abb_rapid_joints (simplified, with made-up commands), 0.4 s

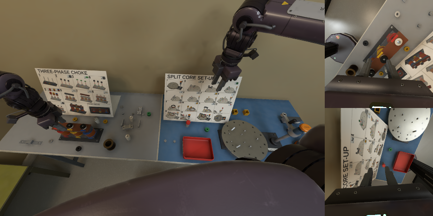R joints 136 61 -133 104 -84 20 36, 455 -355 312, 0 0 -100, -100 0 0, 33. L joints 98 60 -111 84 -76 5 40, 506 395 169, 0 0 -100, 96 28 0, 40. Torso joints 866. Base. Camera 126 -17 706, 55 -14 -82, -24 -97 0
T_ROB_R: MoveAbsJ [136.3,61.0,-132.6,104.4,-84.3,19.8,36.2], v10, fine, tool0;
T_ROB_R: g_MoveTo 33.4;
T_ROB_L: MoveAbsJ [97.9,60.2,-111.5,84.3,-75.5,5.1,40.4], v10, fine, tool0;
T_ROB_L: g_MoveTo 40.4;
Set_torso [865.9];
Set_base [0.0,0.0,0.0];

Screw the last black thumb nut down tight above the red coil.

T_ROB_R: MoveAbsJ [136.4,61.0,-132.6,104.3,-84.4,19.8,36.1], v10, fine, tool0;
T_ROB_L: MoveAbsJ [98.8,64.5,-113.0,90.5,-74.6,3.3,58.8], v80, fine, tool0;
